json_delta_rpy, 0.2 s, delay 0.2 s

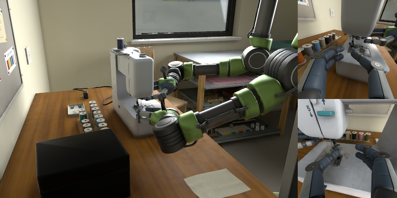R 580 -206 113, 89 38 -24, 41 -91 9, 39, tips 0 -28 145, 12 27 146, -12 28 147. L 602 -60 106, 42 -90 -11, -91 -42 0, 16, tips 0 17 145, 12 -16 146, -12 -16 146. Base. Camera 721 726 433, -16 -93 -34, -99 17 0

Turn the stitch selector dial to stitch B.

{"right": {"position": {"x": -23.4, "y": -15.0, "z": 4.9}, "rotation": {"roll": 0.8, "pitch": -2.3, "yaw": -1.2}}, "left": {"position": {"x": -4.6, "y": -4.2, "z": 0.1}, "rotation": {"roll": -0.1, "pitch": -0.6, "yaw": 3.3}, "grip": 0.21, "thumb": {"thumb_x": 0.0, "thumb_y": 3.0, "thumb_z": 0.0}, "index": {"index_x": 0.0, "index_y": -2.0, "index_z": 0.0}, "middle": {"middle_x": 0.0, "middle_y": -3.0, "middle_z": 0.0}}}
